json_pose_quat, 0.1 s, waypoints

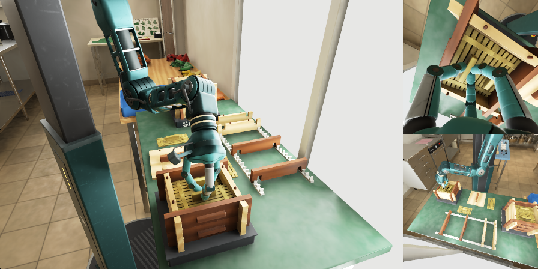R 38 -437 142, -14 -7 -99, 46 88 -13, 6, tips 0 -18 151, 7 4 148, -7 4 149. Base. Camera -263 -769 562, 58 64 -50, 73 -68 -2
{"arm": {"position": [0.038, -0.437, 0.142], "rotation": [0.060, -0.239, -0.968, 0.052], "gripper": 0.006, "thumb": [0.000, -0.018, 0.151], "index": [0.007, 0.004, 0.148], "middle": [-0.007, 0.004, 0.149]}, "base": [0.000, 0.000, 0.000]}

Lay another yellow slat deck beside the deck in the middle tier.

{"arm": {"position": [0.039, -0.439, 0.124], "rotation": [0.072, -0.238, -0.967, 0.048], "gripper": 0.000, "thumb": [0.000, 0.008, 0.134], "index": [-0.008, -0.004, 0.138], "middle": [0.008, -0.004, 0.138]}}
